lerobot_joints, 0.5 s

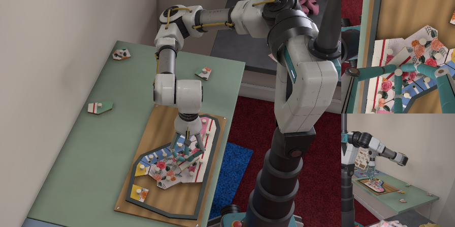R joints 60 36 -80 124 -115 96 -58, 303 -39 77, 0 0 -100, 79 -62 0, 9, tips 0 -10 200, 10 6 200, -10 6 200. Torso joints 412. Base. Camera 462 1004 1420, -7 -68 -73, -100 9 1
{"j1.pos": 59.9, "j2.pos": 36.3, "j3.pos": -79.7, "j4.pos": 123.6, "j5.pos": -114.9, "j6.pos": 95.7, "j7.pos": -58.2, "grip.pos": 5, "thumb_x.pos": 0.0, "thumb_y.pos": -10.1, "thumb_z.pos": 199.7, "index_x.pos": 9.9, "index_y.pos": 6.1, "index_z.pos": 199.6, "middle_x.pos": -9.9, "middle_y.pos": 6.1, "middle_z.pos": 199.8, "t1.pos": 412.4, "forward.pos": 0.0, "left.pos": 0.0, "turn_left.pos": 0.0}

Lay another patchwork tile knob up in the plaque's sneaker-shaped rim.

{"j1.pos": 63.1, "j2.pos": 21.4, "j3.pos": -86.4, "j4.pos": 115.0, "j5.pos": -116.0, "j6.pos": 93.9, "j7.pos": -81.7, "grip.pos": 0, "thumb_x.pos": 0.0, "thumb_y.pos": -4.3, "thumb_z.pos": 197.8, "index_x.pos": 2.4, "index_y.pos": 1.9, "index_z.pos": 196.6, "middle_x.pos": -2.4, "middle_y.pos": 1.2, "middle_z.pos": 196.8, "t1.pos": 412.4, "forward.pos": 0.0, "left.pos": 0.0, "turn_left.pos": 0.0}
